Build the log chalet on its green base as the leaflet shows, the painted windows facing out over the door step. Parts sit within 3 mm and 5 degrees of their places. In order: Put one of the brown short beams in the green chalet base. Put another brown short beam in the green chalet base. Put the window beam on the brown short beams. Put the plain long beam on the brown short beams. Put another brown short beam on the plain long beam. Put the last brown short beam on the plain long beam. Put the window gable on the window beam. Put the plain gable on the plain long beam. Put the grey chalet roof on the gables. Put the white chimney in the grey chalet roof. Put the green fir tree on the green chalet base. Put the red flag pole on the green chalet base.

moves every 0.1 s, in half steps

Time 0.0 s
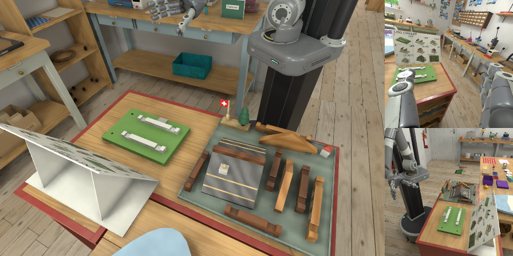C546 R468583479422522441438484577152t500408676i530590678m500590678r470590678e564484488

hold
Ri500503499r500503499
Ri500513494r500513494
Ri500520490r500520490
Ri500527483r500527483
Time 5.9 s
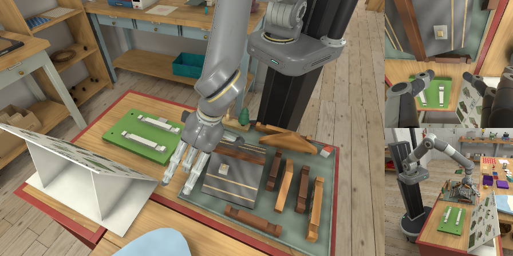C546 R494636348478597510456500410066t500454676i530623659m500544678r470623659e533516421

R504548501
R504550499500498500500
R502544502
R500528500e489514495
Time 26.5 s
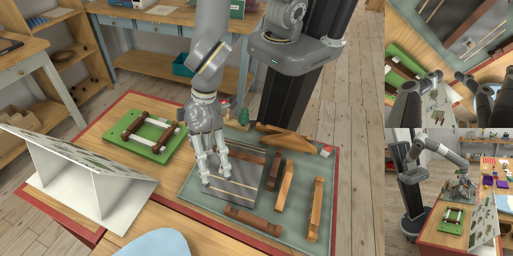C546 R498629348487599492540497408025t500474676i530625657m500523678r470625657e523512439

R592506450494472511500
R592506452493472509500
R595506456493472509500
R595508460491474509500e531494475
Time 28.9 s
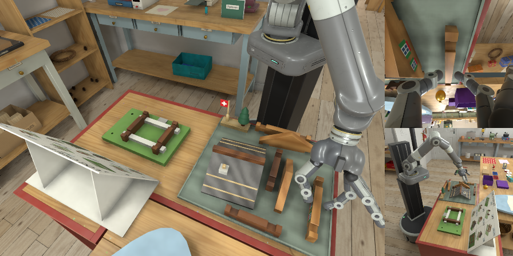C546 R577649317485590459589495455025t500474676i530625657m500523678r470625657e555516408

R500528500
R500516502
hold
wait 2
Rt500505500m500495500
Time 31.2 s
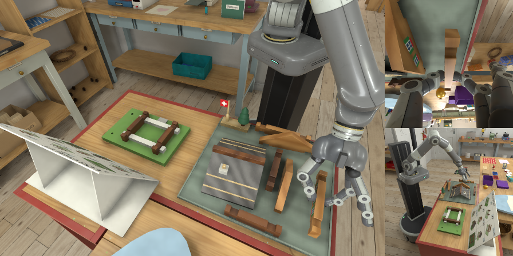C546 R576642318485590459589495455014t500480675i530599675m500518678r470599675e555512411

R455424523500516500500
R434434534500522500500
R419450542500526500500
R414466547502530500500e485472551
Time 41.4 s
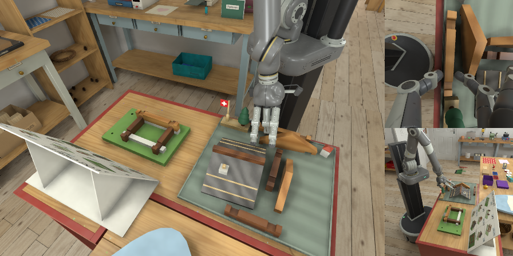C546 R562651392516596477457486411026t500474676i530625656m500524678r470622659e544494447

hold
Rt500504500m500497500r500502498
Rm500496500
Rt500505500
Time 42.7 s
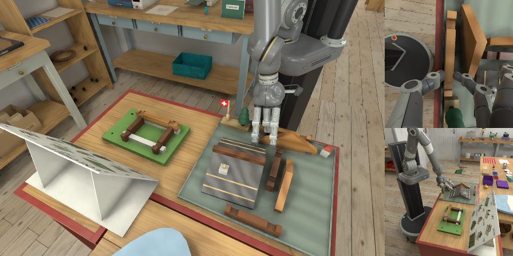C546 R562651392516596477457486411014t500481675i530613666m500518677r470608670e545494447

Ri500492505
Ri500492505
R500492500i500492505r500501499
R500484500i500492505
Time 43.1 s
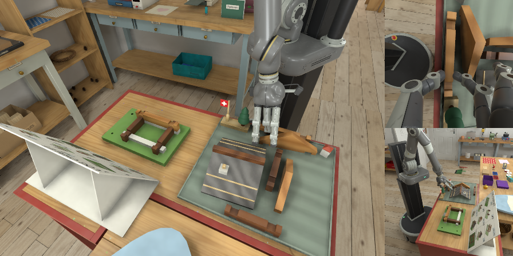C546 R562650392516596477457486411014t500481675i530604672m500518677r470605672e545494448

R500478500i500492504
R498474500
R500468500
R500468500i500497501
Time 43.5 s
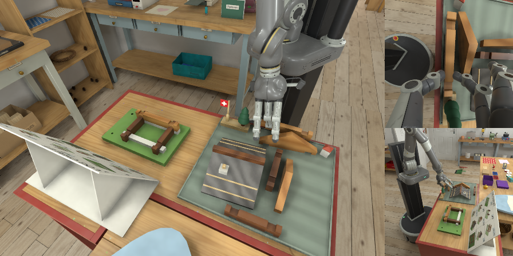C546 R562644392516596477457486411014t500481675i530597675m500518677r470603674e549491453

R500480500
R500494500
hold
hold
hold
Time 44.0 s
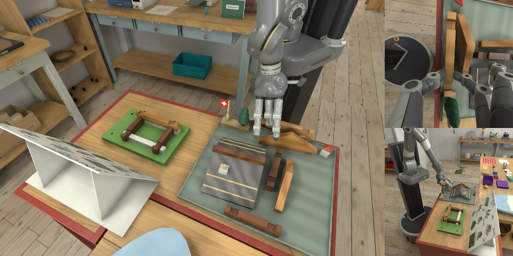C546 R562642392516596477457486411014t500481675i530595676m500518677r470603674e551489456

R500482500
R500462500
R498444500
R492432499
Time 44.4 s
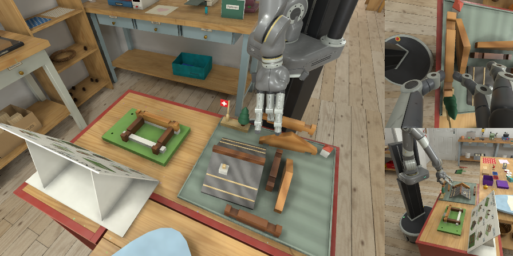C546 R562635392516596477457485411014t500481675i530595676m500518677r470603674e557486462

R469426498e592478537
R447428498
R424442495
R406460493
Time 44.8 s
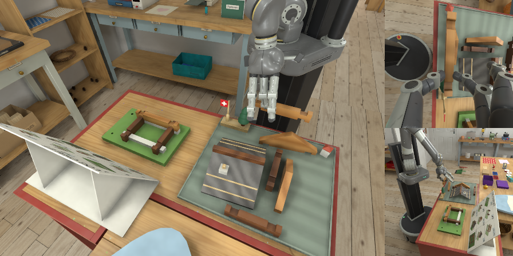C546 R552620391515596477457485411014t500481675i530595676m500518677r470603674e573483468

R396474495
R396482495502502498500
R398490495
R396496495
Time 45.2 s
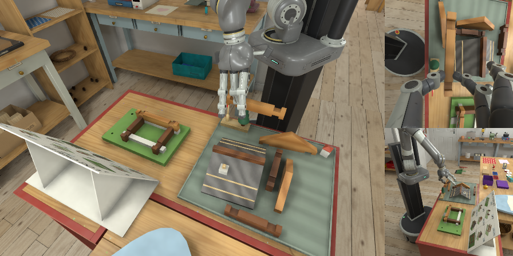C546 R529616390517596477456487411014t500481675i530595676m500518677r470603674e558485469

R396500495
R398502495498502500500
R398506495
R398508495
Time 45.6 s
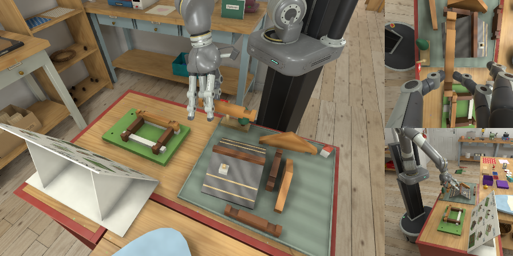C546 R506616389518596476456486411014t500481675i530595676m500518677r470603674e541491469

R398510495
R400512494
R398514495500502500500
R398516495
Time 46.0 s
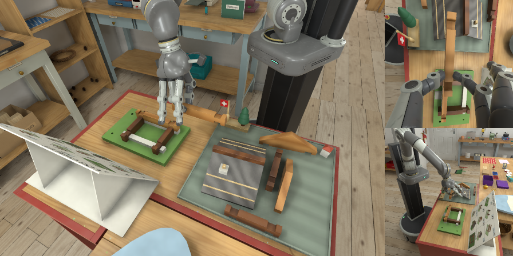C546 R484619388518596477455487412014t500481675i530595676m500518677r470603674e526501468

R400520494
R402522494
R402524494
R402526496
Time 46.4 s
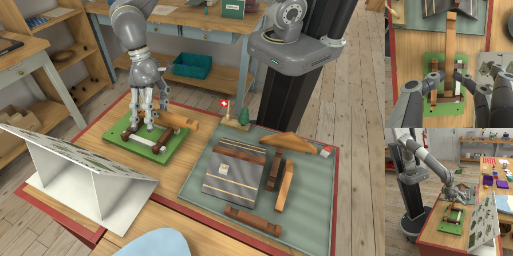C546 R462624387518596477455487412014t500481675i530595676m500518677r470603674e512513464

R402530496500502500500
R406534495
R418536494
R435536495
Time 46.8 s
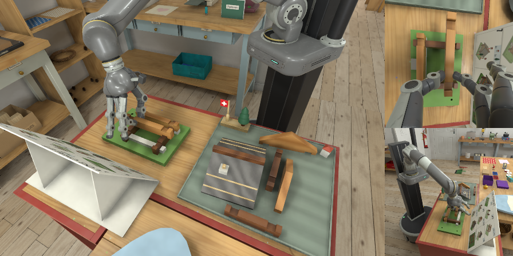C546 R441631386519595477454488412014t500481675i530595676m500518677r470603674e501529459

R455534496498502502500
R473530498
R488516500
R498504500
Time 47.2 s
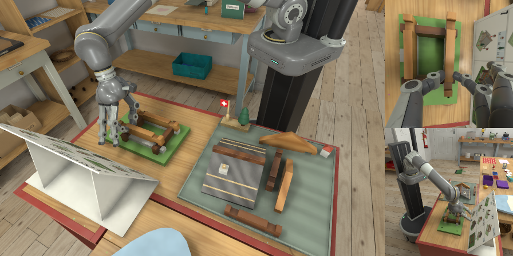C546 R434638386518595476454487412014t500481675i530595676m500518677r470603674e497538456

hold
hold
hold
R500500500
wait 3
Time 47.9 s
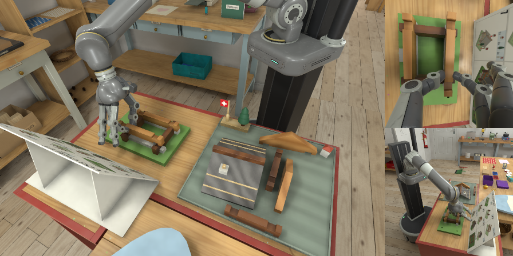C546 R435638386518595476454487412014t500481675i530595676m500518677r470603674e497537456

R500504500
R500508500
R500512500
R500512500
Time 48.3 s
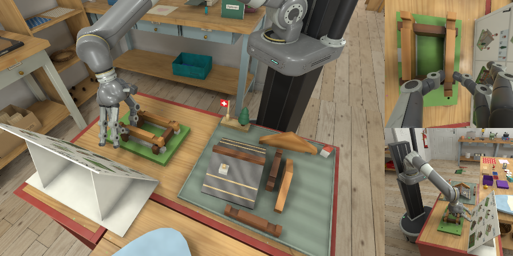C546 R434640386518595476454487412014t500481675i530595676m500518677r470603674e497538456

R500512500
R500510500
R500510500
R500512500
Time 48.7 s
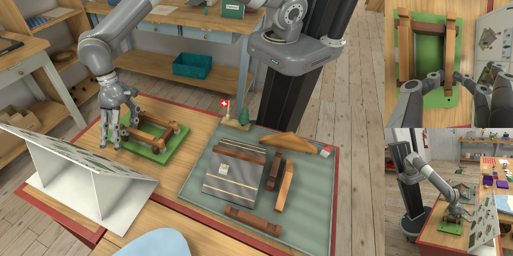C546 R434642385518595476454487412014t500481675i530595676m500518677r470603674e496539456

R500512500
R500510500
hold
hold
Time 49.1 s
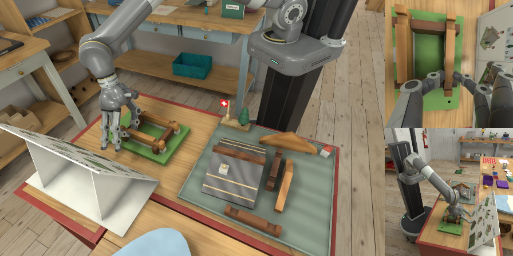C546 R434644385518595476454487412014t500481675i530595676m500518677r470603674e496540456

hold
Rt500509497m500486495r500503498
Rt500499500m500499500r500501500
R500502500t500498500m500501500
Rt500497500m500502500
Rt500497500m500503500r500500501
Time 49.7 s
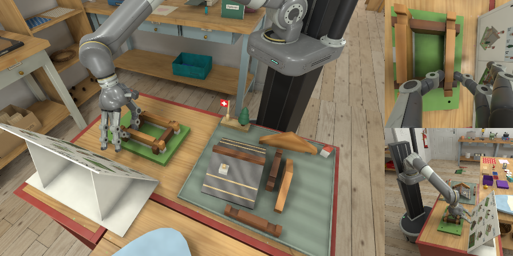C546 R434644385518595476454487412019t500478676i530595676m500520678r470603673e496540456

Rt500497500i500502499r500500501
Ri500507497m500502500r500505497
Rt500498500i500518490m500502500r500512492
Ri500520488r500516488
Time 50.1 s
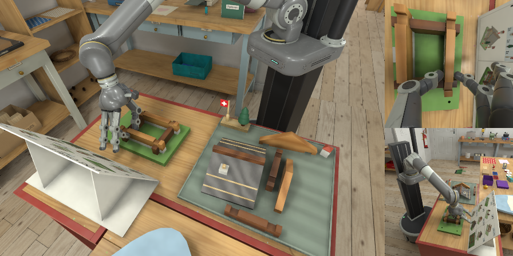C546 R434644385518595476454487412024t500475676i530607670m500523678r470610669e496540456

Ri500518488r500512491
Rt500499500i500513490m500501500r500506496
Ri500508493r500505496
Ri500505496r500506495
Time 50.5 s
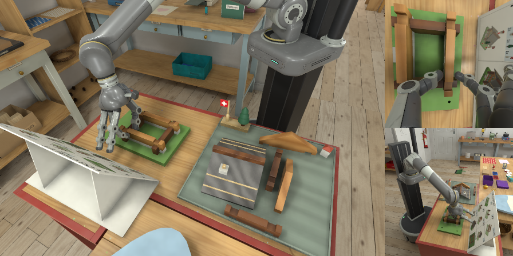C546 R434644385518595476454487412026t500474676i530622659m500524678r470619662e496540456

Rr500507494
Ri500501499
R500490500
R502472500502498500500
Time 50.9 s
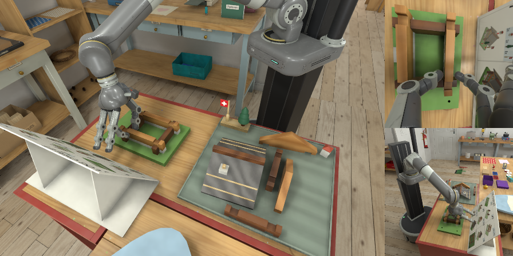C546 R434643385518595476454487412027t500474676i530624657m500524678r470624658e496540456

R518460499502494500500e511474508
R542454496502488502500
R566458495502480502500
R590464491502472502500
